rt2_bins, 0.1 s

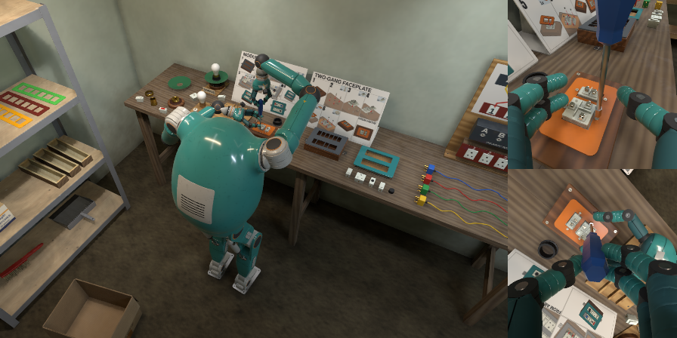R 455 61 1045, -1 2 -100, -72 70 2, 12, tips 0 -15 145, 12 17 146, -12 12 146. L 456 72 914, 38 -87 -33, -92 -39 -1, 50, tips 0 34 145, 12 -33 147, -12 -33 147. Base. Camera -874 -666 2171, 59 34 -73, 50 -87 0

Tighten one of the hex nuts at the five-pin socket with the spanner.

0 127 129 128 128 127 171 255 128 128 128 128 128 128 128 128 128 128 128 128 128 128 128 153 128 128 128 128 128 128 128 128 128 128 128 128
